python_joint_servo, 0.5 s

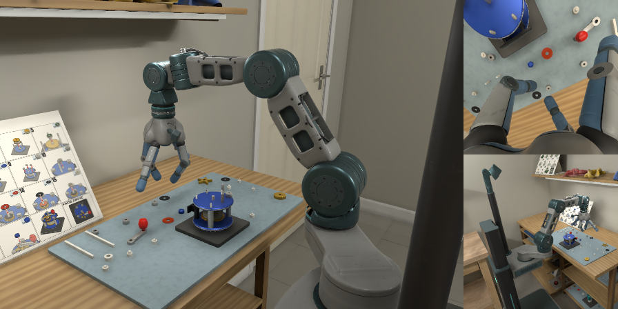R joints 48 -55 29 75 -1 77 -8, 609 -69 105, -1 0 -100, 96 28 -1, 27, tips 0 -23 158, 124 0 138, 0 23 158, -124 0 138. Torso joints 522. Base. Camera -105 641 507, 55 -77 -32, -81 -58 2
arm.servo_j([0.839, -0.957, 0.499, 1.304, -0.024, 1.347, -0.145])
arm.gripper.move(0.027)
arm.move_thumb(0.000, -0.023, 0.158)
arm.move_index(0.124, 0.000, 0.138)
arm.move_middle(0.000, 0.023, 0.158)
arm.move_ring(-0.124, 0.000, 0.138)
torso.move(0.522)
base.move(0.000, 0.000, 0.000)

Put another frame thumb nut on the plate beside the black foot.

arm.servo_j([0.773, -0.889, 0.647, 1.212, 0.007, 1.277, -0.243])
arm.move_ring(-0.125, 0.000, 0.138)
